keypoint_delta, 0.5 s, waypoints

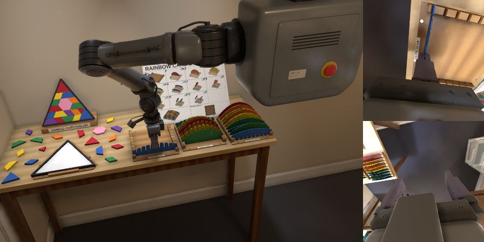R 630 429 1427, 0 100 0, 97 0 23, 94. L -147 792 1083, 0 100 0, -22 0 98, 1. Base. Camera 840, -2 53 85, 100 4 0

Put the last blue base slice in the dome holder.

R500500500 L530450509501500498499500506 B500500500
